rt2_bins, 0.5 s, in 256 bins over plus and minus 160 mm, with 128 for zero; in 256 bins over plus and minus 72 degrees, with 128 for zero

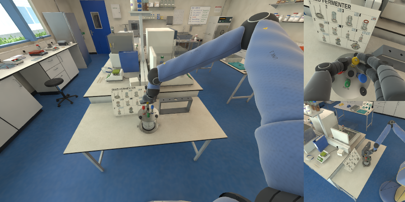R 786 -51 1085, 57 11 -82, 24 -97 4, 11, tips 0 -16 176, 15 16 177, -15 18 178. Base. Camera 142 -15 1640, 76 -9 -65, -12 -99 0

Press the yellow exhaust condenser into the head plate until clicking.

0 127 128 116 128 128 128 255 128 128 128 128 128 128 128 128 128 128 128 128
